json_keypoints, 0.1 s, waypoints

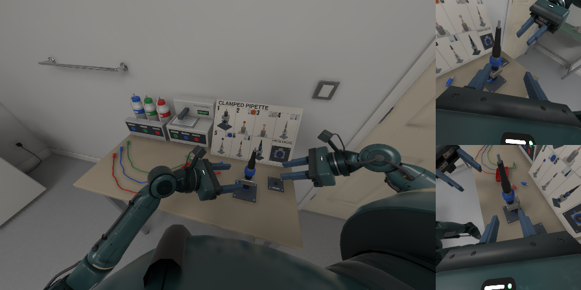R 339 -308 218, 49 59 -64, 78 -63 1, 42. L 360 -131 218, 12 -91 -39, -99 -13 0, 70. Base. Camera 110 -21 599, 71 -18 -68, -25 -97 0
{"right": {"points": [280.4, -379.3, 295.4, 314.4, -288.6, 218.1, 362.7, -327.6, 218.6]}, "left": {"points": [345.6, -21.1, 264.7, 315.1, -136.5, 217.9, 404.6, -125.0, 218.3]}, "base": [0.0, 0.0, 0.000]}

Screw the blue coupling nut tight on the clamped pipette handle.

{"done": true}
